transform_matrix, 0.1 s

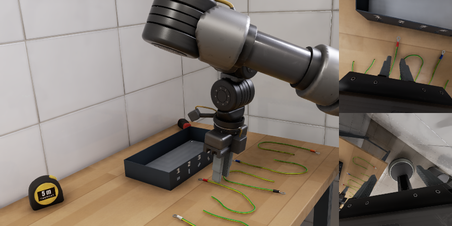R 489 14 1131, 0 0 -100, 0 -100 0, 110. L 304 495 882, 13 11 -98, 67 -75 0, 24. Camera -516 699 1298, 95 -10 -29, -13 -99 -6
right matrix: 1.000 0.000 0.000 0.489 0.000 -1.000 -0.001 0.014 0.000 0.001 -1.000 1.131; gripper: 0.110
left matrix: 0.734 0.667 0.133 0.304 0.657 -0.745 0.114 0.495 0.175 0.004 -0.985 0.882; gripper: 0.024

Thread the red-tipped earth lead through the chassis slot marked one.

left matrix: 0.733 0.667 0.133 0.303 0.657 -0.745 0.114 0.495 0.175 0.004 -0.985 0.877
